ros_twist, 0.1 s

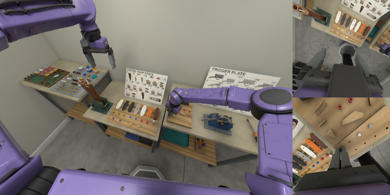R 511 -135 901, 0 0 -100, -68 -73 0, 8. L 545 263 1257, 0 0 -100, 0 -100 0, 94. Base. Camera 127 7 1529, 64 6 -77, 9 -100 0

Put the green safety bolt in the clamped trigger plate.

right_twist: {linear: {x: 0.000, y: 0.000, z: 0.000}, angular: {x: 0.00, y: 0.00, z: 0.00}}
right_gripper: {position: 0.000}
left_twist: {linear: {x: 0.000, y: 0.000, z: 0.000}, angular: {x: 0.00, y: 0.00, z: 0.00}}
left_gripper: {position: 0.094}
cmd_vel: {linear: {x: 0.000, y: 0.000}, angular: {z: 0.00}}
